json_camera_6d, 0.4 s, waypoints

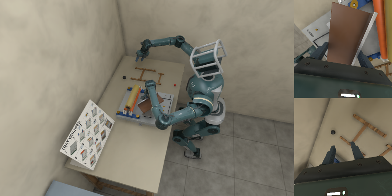R -73 -351 1711, -36 49 79, 82 -23 52, 48. L 30 33 1473, 4 62 78, -57 -63 53, 90. Base. Camera 1334, -5 -62 -78
{"right": {"position": [-0.073, -0.351, 1.711], "rotation": [-0.438, -0.840, 0.320, 0.822, -0.230, 0.520], "gripper": 0.048}, "left": {"position": [0.030, 0.033, 1.473], "rotation": [-0.822, 0.467, -0.328, -0.569, -0.629, 0.530], "gripper": 0.090}, "base": [0.000, 0.000, 0.000]}

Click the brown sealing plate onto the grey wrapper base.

{"right": {"position": [-0.072, -0.352, 1.711], "rotation": [-0.438, -0.840, 0.320, 0.822, -0.230, 0.521], "gripper": 0.048}, "left": {"position": [0.084, 0.025, 1.479], "rotation": [-0.634, 0.623, -0.458, -0.773, -0.480, 0.416], "gripper": 0.080}, "base": [0.000, 0.000, 0.000]}
